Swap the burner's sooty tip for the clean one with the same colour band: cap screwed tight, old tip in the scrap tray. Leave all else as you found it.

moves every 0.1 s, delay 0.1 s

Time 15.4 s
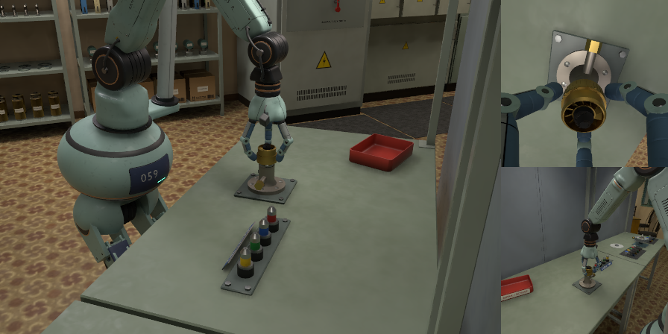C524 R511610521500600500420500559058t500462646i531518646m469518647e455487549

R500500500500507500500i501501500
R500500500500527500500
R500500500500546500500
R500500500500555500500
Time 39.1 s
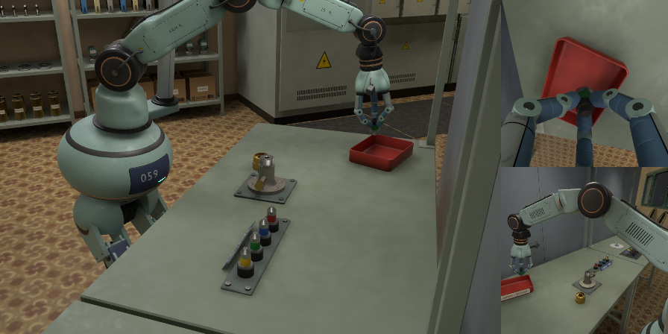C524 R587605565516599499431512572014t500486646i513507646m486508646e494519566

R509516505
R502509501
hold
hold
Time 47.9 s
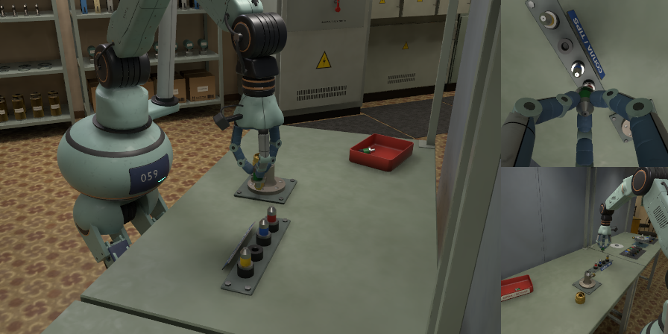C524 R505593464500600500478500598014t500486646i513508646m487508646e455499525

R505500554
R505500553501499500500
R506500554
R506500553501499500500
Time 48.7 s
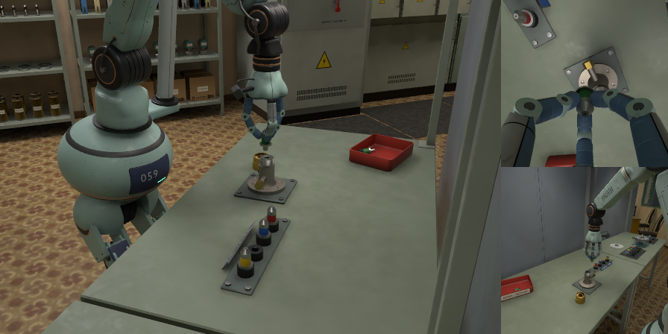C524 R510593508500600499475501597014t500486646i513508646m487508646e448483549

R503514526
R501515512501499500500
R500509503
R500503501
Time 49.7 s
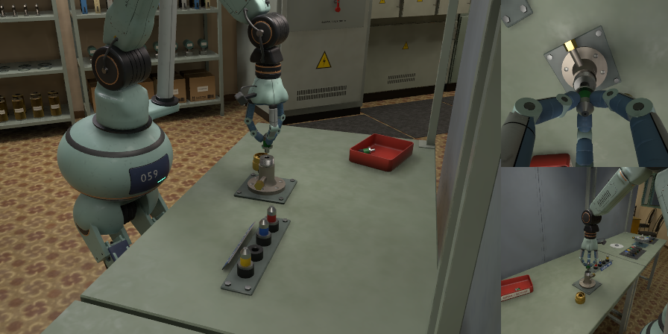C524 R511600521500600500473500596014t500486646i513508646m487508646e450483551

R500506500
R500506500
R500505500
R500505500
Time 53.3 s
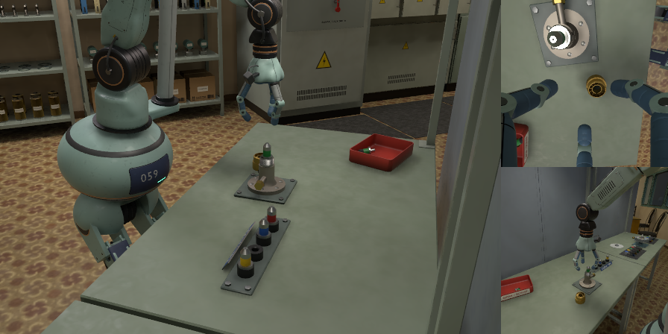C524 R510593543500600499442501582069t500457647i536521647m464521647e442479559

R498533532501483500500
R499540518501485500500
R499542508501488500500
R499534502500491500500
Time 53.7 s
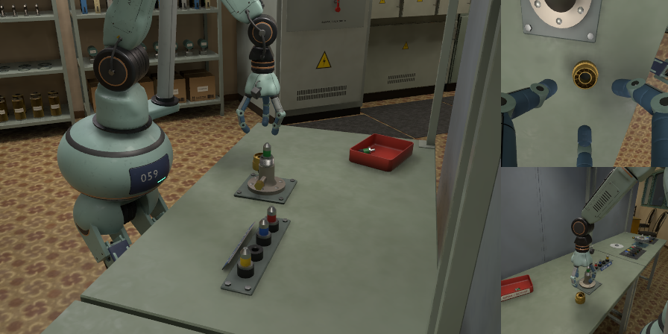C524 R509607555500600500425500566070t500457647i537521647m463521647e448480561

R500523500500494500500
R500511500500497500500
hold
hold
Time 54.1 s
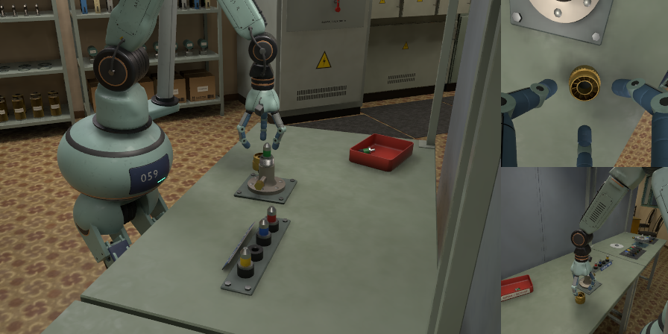C524 R509616555500600499420500560070t500457647i537521647m463521647e456484560

hold
R499510500t500504499i496498499m504498499
R499521499t500512497i486492496m514492496
R500527499t500505499i494497499m506496499
R501526499t500512497i485492496m514491496
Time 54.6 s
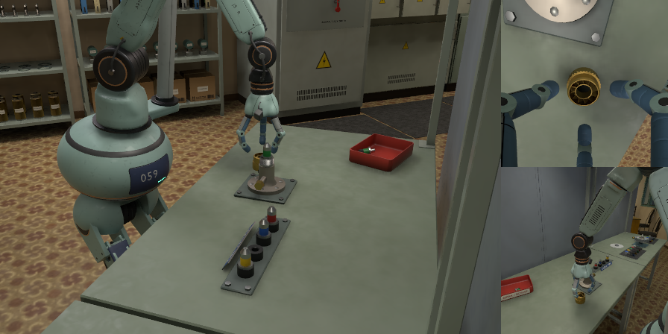C524 R508620555499600500420500560059t500462646i532519645m468519645e459486559

R500522500t500501501i498499501m501499501
R500515500t500511498i487492497m513493497
R500509500t500495502i507504503m493504503
Rt500502501i498499501m502499501
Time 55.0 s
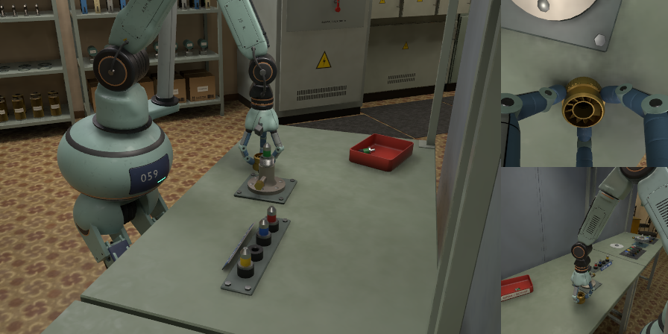C524 R509629555500600500420500560043t500469645i525514644m475514644e466491558

Rt500516495i480488492m520488492
Rt500530486i465479478m535480478
Rt500532483i462478473m538478473
hold
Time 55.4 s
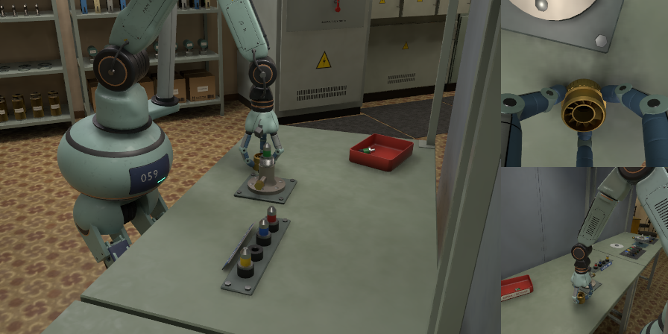C524 R509630555500600500420500560043t500469646i525515646m475515646e467491558

hold
R500488500t500530485
R500475500
R500460500
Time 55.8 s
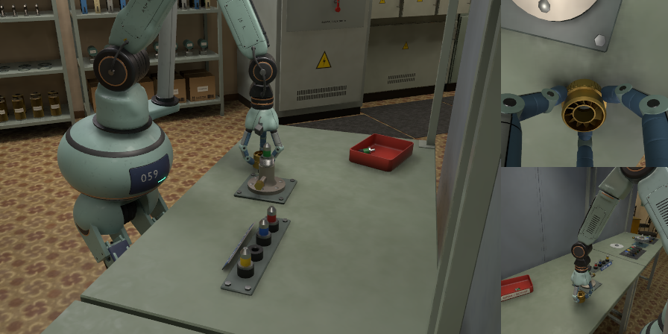C524 R509627555500600499420500560042t500471645i524515645m476515645e465490558

R500449500
R500445497
R501445492
R502450481500501500500
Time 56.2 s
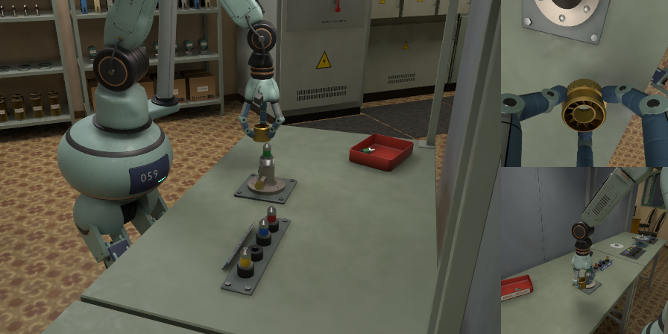C524 R509608555500600499420500560042t500471645i524515645m476515645e450481560

R503460469
R504474456
R504489448
R504501448
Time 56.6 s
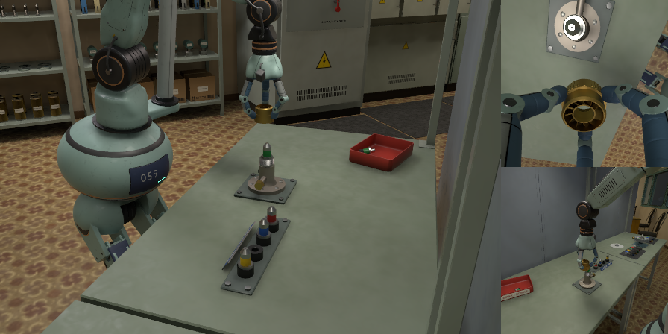C524 R510590539500600500421500561042t500471645i524515645m476515645e440478560

R504508454
R503513469
R501515484
R500510495
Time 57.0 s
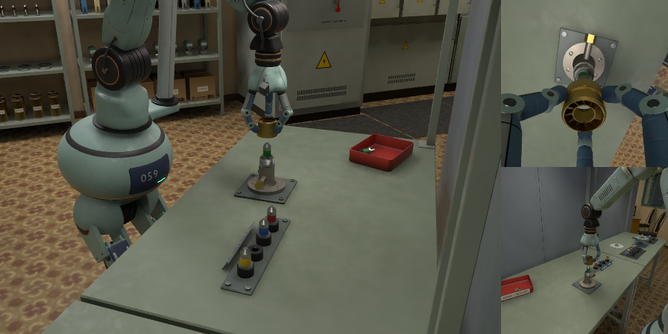C524 R511594522500600500421500561042t500471645i524515645m476515645e446481554

hold
hold
hold
R501508500
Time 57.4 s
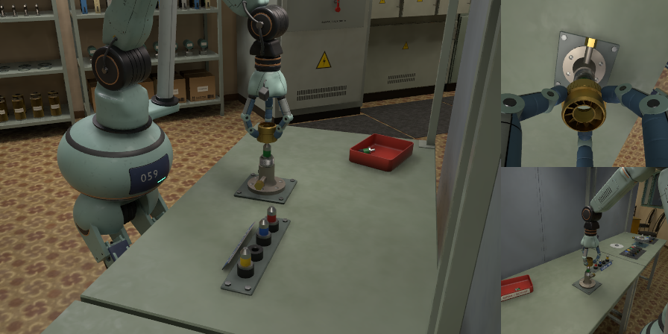C524 R511596521500600500421500561042t500471645i524515645m476515645e448482553

R501517501
R500521501
R499519500
R499516500
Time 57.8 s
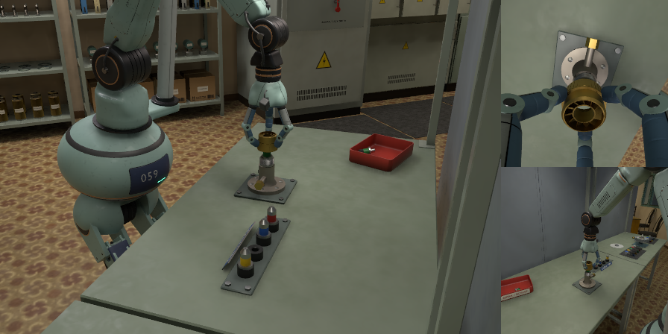C524 R511602522500600499420500561042t500471645i524515645m476515645e451484551

R500513500
R500511500m536477474
R500509500
R500505500
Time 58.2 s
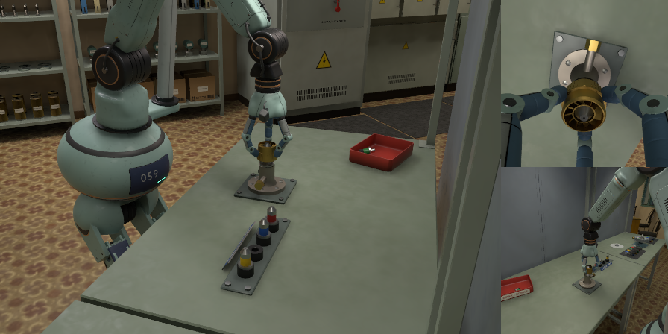C524 R511609521500600499420500561042t500471645i524515645m475514645e454486550

hold
hold
R501501500500522500500
R501501500500544500500
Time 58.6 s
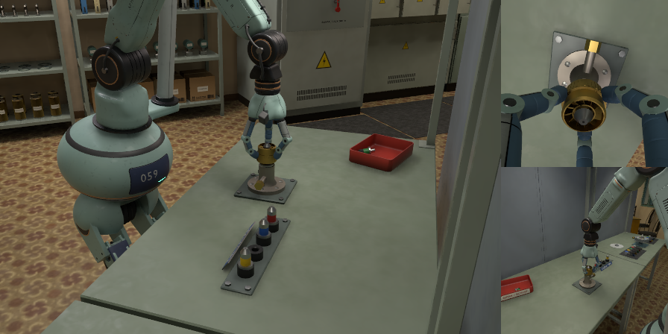C524 R511609521500600499421500561042t500471645i524515645m475514645e455486549

R501501500500552500500
R501501500500552500500
R501501500500552500500
R501501500500553500500
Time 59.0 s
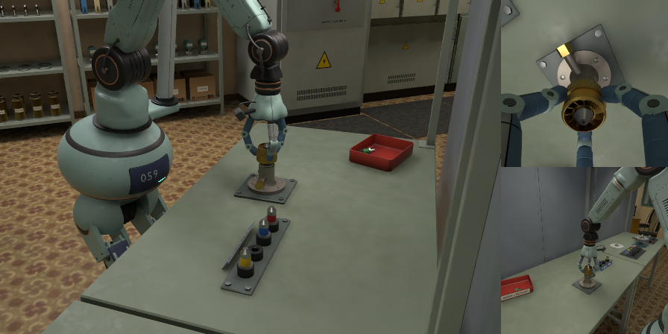C524 R511609521500600500479500598042t500471645i524514645m476515645e455486549

R501501500500553499500
R500500499499553499500
R500500499500552500500
R500501499500553500500
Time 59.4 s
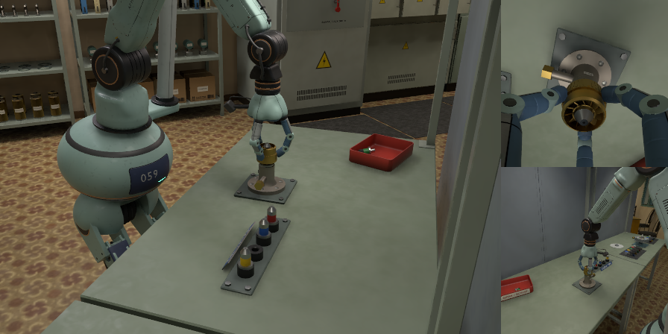C524 R511610521500600499554500584042t500471645i524515645m476515645e455486549

R500500499500553500500
R500500500500553500500
R500500499500553500500
R500500499500552500500
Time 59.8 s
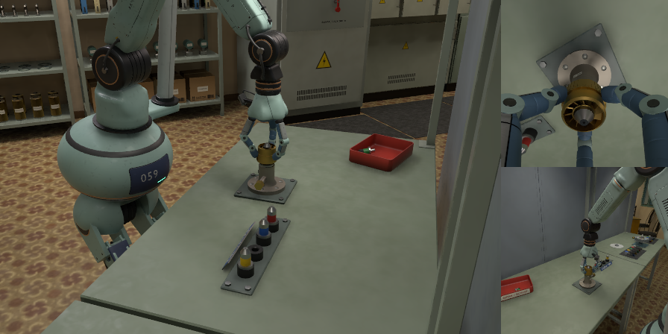C524 R511610521500600500599500511042t500471645i524514645m476514645e455486549

R499500500500553499500
R499500500499552499500
R499500500500552500500
R499500500500552500500
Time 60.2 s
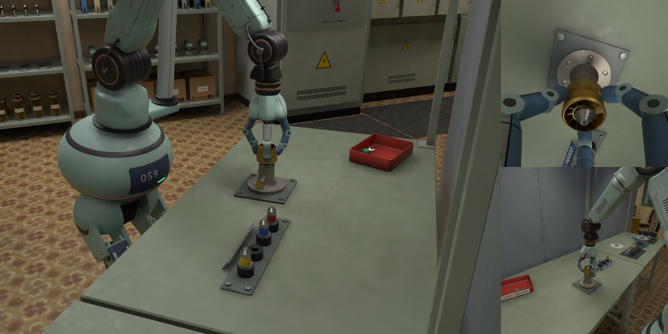C524 R511610521500600499578499437042t500471645i524515645m476515645e455486549

R499500500500552500500
R499500500500552500500
R499500500500552500500
R499500501500553500500
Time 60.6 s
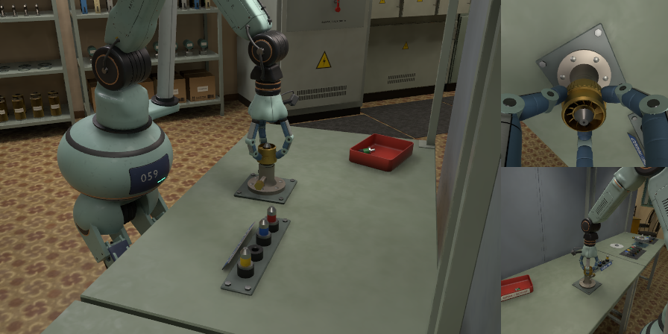C524 R511610521500600500511500401042t500471645i524514645m476514645e455486549

R499500501499552500500
R500500501499552500500
R500500501500552499500
R500500501500553499500
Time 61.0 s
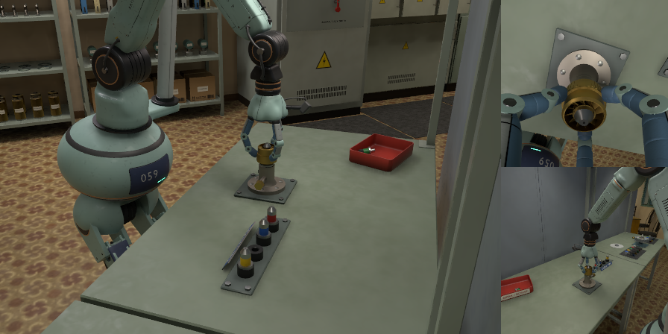C524 R511610521500600500446499416042t500471645i524515645m476515645e455486549

R500500501500552500500
R500500501500552500500t500523490i470483481m529482482
R500500501500552500500t500508498i489494496m511493496
R500500501500549500500t500499500i501500500m499500500
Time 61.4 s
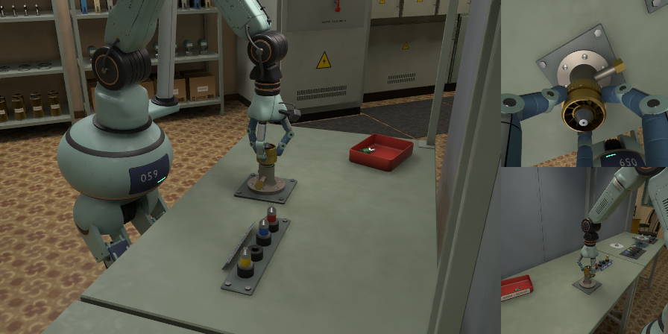C524 R511610521500600500401500489042t500470645i525515645m476515645e455486549

R501500501500530500500t500497500i502501500m497501500
R501500500500511500500t500496500i503502500m496502500
Rt500493500i506504500m492503500
Rt500495501i507505501m493503501
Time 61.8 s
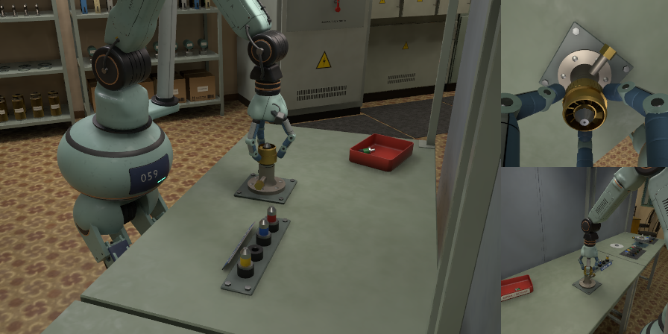C524 R511610521500600500403500525049t500467645i528516646m473516645e455486549

Rt500497501i504503501m496502501
R500500500499495500500t500499501
R500500500500475500500
R500500500500454500500
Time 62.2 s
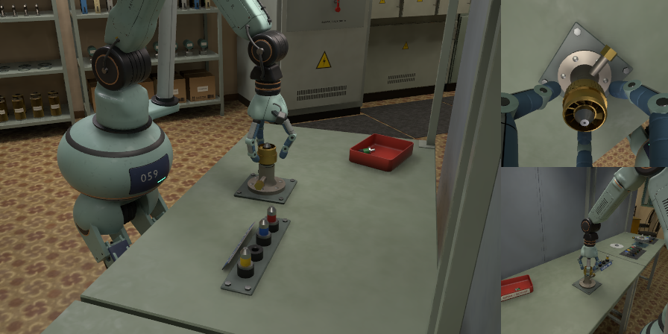C524 R511610521500600500403500523062t500462646i534520647m467519646e455486549

R500500500500446500500
R500500500500444501500
R500500500500444501500
R500500500500445500500
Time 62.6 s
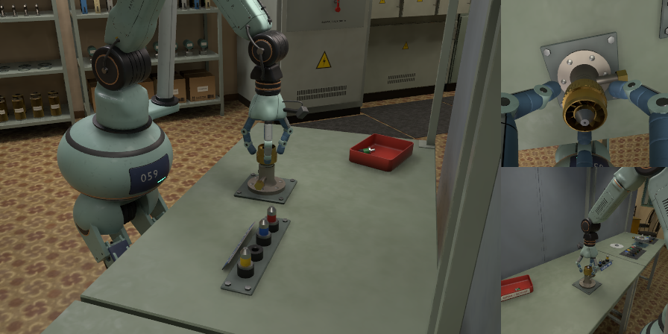C524 R511610521500600500419499441062t500461647i534520647m467519647e455486549

R500500500500444500500
R500500500500444500500
R500500500501445500500
R500500500500446501500
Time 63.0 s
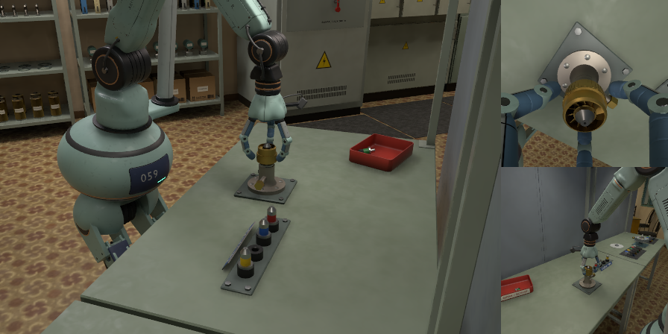C524 R511610521500600499489499401062t500461647i534520647m467519647e455486549

R500500500500445501500
R500500500500444500500
R500500500500444500500
R500500500500444501500
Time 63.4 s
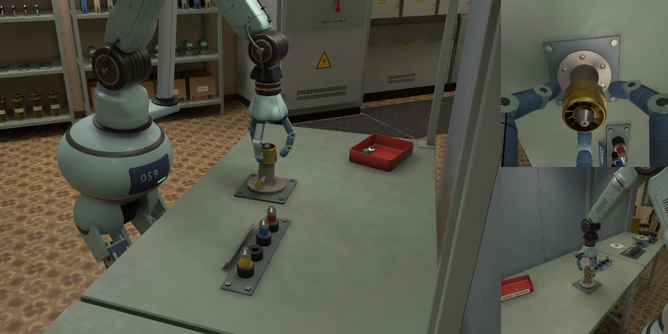C524 R511610521500600499558500418062t500461647i534520647m467519647e455486549

R500500500500444501500
R500500500501445500500
R500500500501444500500
R500500500500444500500
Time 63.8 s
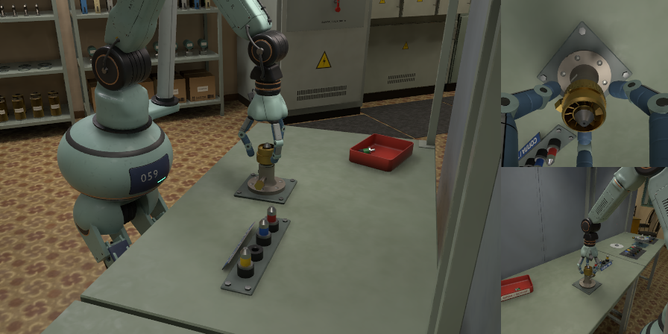C524 R511610521500600500600500499062t500461647i534520647m467519647e455486549

R500500500499445500500
R500500500500444501500
R500500500500445501500
R500500500500445500500t500507500i494496500m506496500
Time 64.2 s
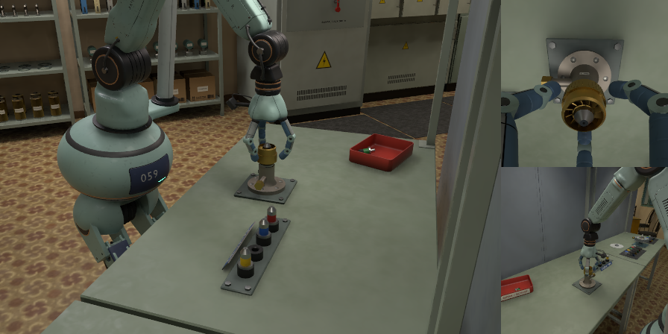C524 R511610521500600500567500574062t500461647i534520647m467519647e455486549

R500500500500445500500t500512500i490494500m510494500
R500500500500455500500t500508500i493495500m507496500
R500500500500495500500t500509497i488493496m512493496
R500501500500535500500t500521491i475486487m525485487
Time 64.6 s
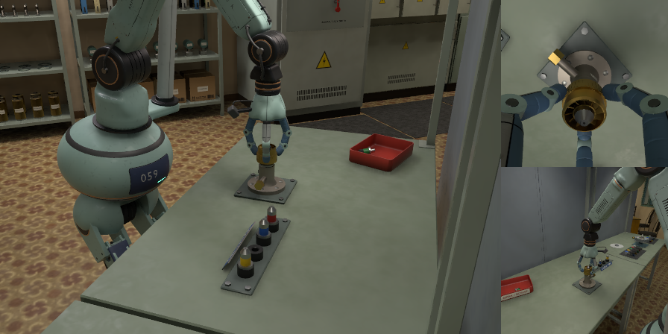C524 R511610521500600500508500600047t500469647i527516647m473516647e455486549

R500501500500552500500t500532483i462479474m537477474
R500500500500555500500t500533482i462479473m538477472
R500500500500556500500t500532483m537477473
R500500500500556500500t500531483
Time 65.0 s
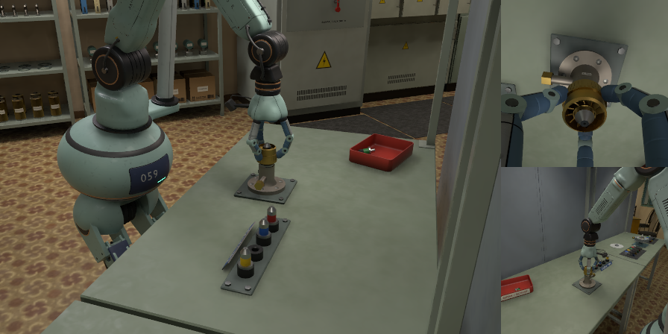C524 R511610521500600500566500575042t500471646i525514646m475515645e455486549

R500500500500556500500m536476473
R500500500500556499500
R500500500500555499500
R500500500500555500500
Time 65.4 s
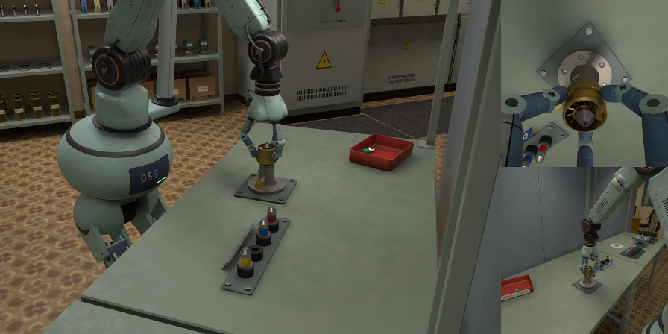C524 R511610521500600500600500490042t500472645i525514646m475515645e455486549

R501500500500556500500
R501500500500556500500
R500500500500555500500
R500500500500556500500
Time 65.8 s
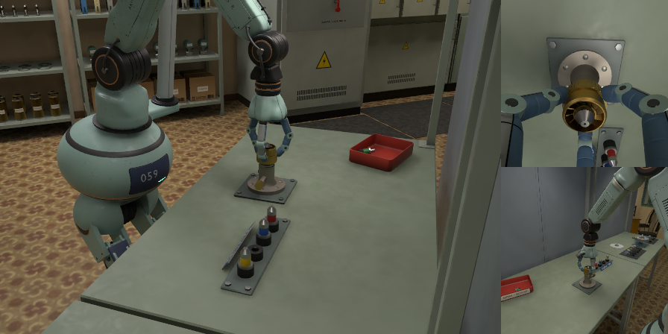C524 R511610521500600500567500426042t500472645i525514645m475515645e455487549

R500500500500555499500
R500500500499556499500
R500500500499556500500
R500500500500555500500
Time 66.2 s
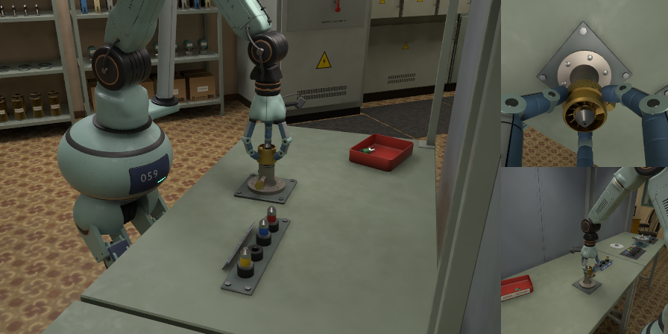C524 R511610521500600499480499402042t500472645i525514645m475515645e455486549

R500500500500556500500
R500500500500555499500t500530484i462480474m536475473
R500500500500555499500
R499500500500556500500t500522490i471484484m527481484
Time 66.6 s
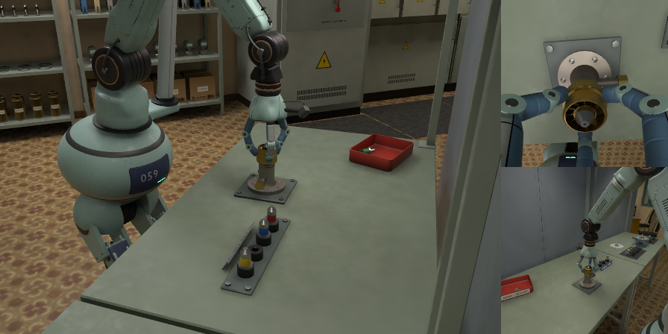C524 R511610521500600500414500449042t500472645i525515645m475515645e455487549

R500500500500555500500t500507498i491495497m509494497
R500500500499550500500t500499500i501500500m499501500
R500500501499531500500t500497500i503501500m498502500
Rt500496500i505503500m496502500
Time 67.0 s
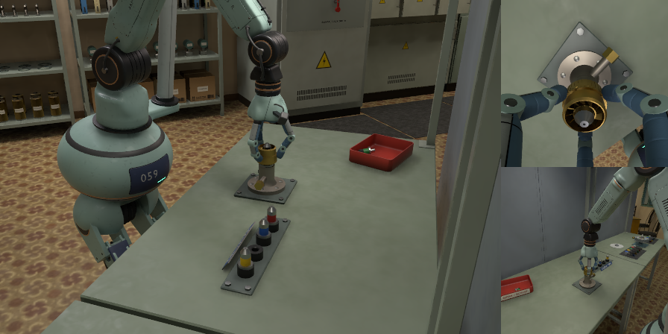C524 R511610521500600500401500516045t500470646i526515646m474516646e455487549

R500500500t500492500i507505500m493503500
hold
Rt500496501
R500500500500495500500i501500501m499500501
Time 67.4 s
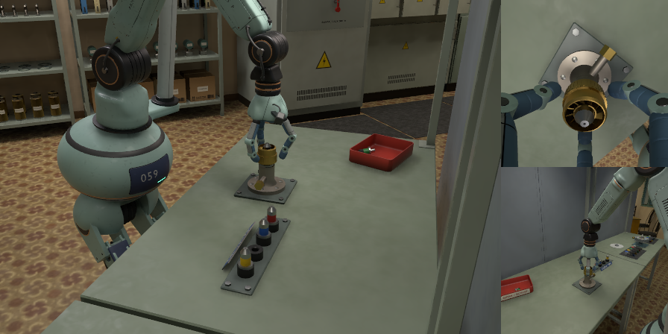C524 R511610521500600499403500525061t500462646i534520646m467520646e455487549

R500500500500475500500
R500500500500455500500
R500500500500446501500
R500500500500444501500
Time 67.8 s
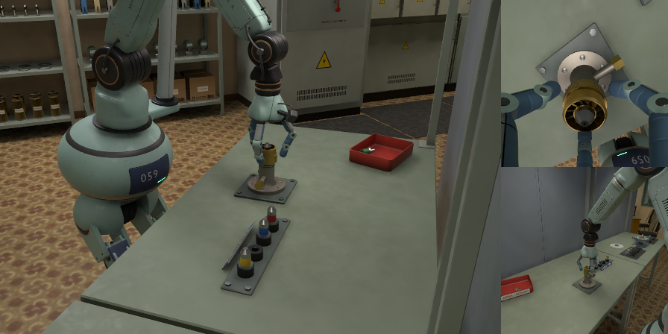C524 R511610521500600499402500480062t500461647i534519647m467520647e455486549

R500500500501444500500
R500500500501445500500m499500500
R500500500500445500500
R500500500500445500500
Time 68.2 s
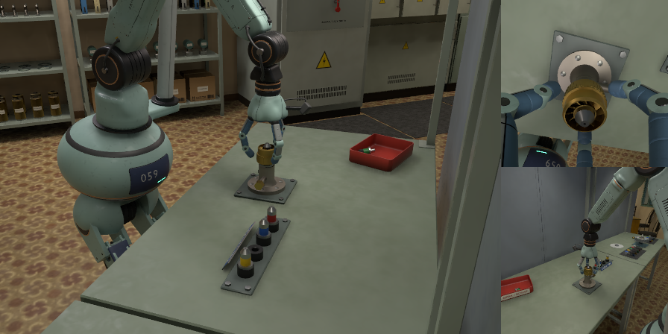C524 R511610521500600500441500419062t500461647i534519647m467519647e455487549

R500500500500445501500
R500500500500444501500
R500500500500444500500
R500500500500444500500
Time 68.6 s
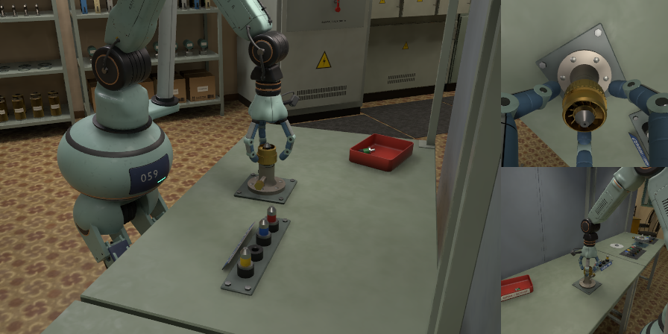C524 R511610521500600499531500405062t500461647i534519647m466519647e455487549

R500500500500445500500
R500500500500445501500
R500500500500445501500
R500500500501444501500
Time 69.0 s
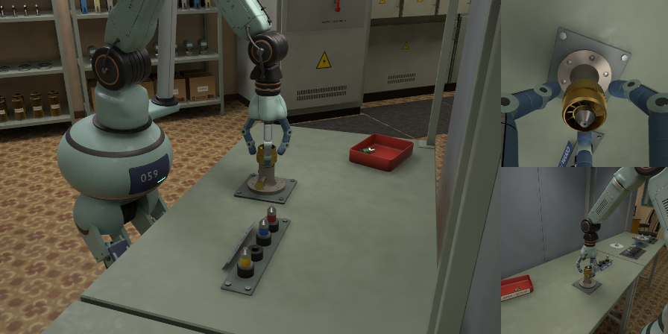C524 R511610521500600499586500449062t500461647i534519647m466519647e455486549

R500500500501444500500
R500500500500445500500
R500500500500445500500
R500500500500444500500
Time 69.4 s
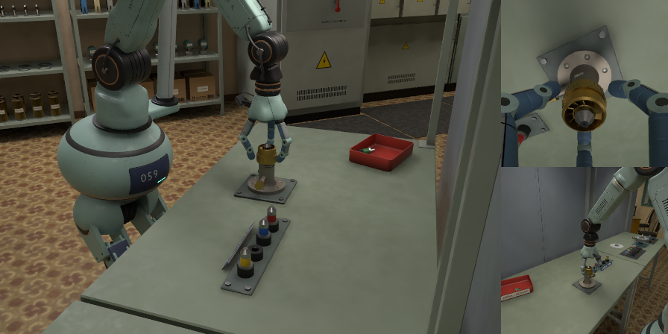C524 R511610521500600500596500529062t500461647i534519647m466519647e455487549

R500500500500444500500
R500500500500444500500t500507500i493496500m507496500
R500500500500445501500t500512500i489494500m511494500
R500500500500455500500t500506500i495498500m505497500
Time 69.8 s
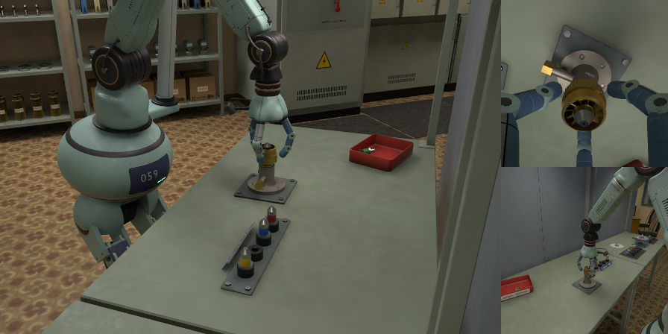C524 R511610521500600500532500595055t500465647i531517647m469518647e455487549

R500500500500495500500t500510497i486492495m513492495
R500501500499535500500t500523490i472484485m527484485
R500501500499553500500t500534482i461477472m539477472
R500500500500555499500t500533482i461478471m539477472
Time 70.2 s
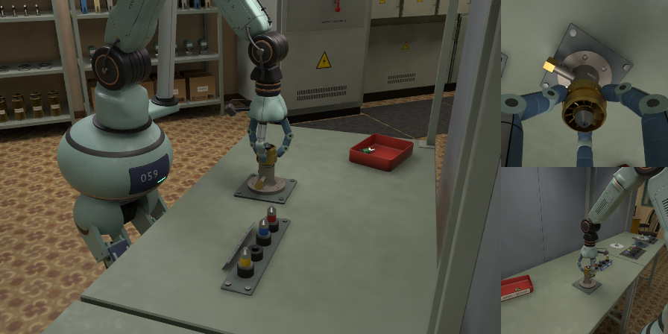C524 R511610521500600499541501591043t500470646i526514646m475515646e455487549

R500500500500555499500i461478472m538477473
R500500500500556500500i461479472m537476473
R500500500500556500500
R500500500500555500500
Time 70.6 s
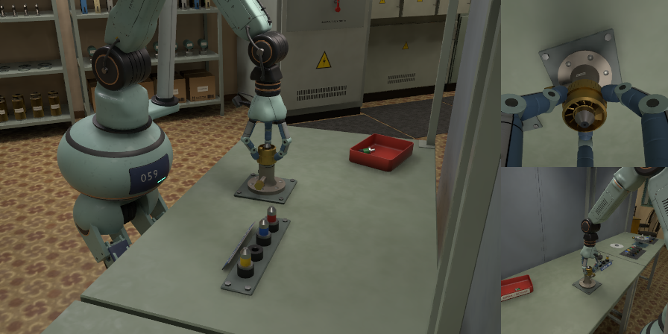C524 R511610521500600499595500532042t500471645i525514646m476515646e455487549

R500500500500556499500
R500500500500555499500
R500500500500556500500
R500500500500556500500
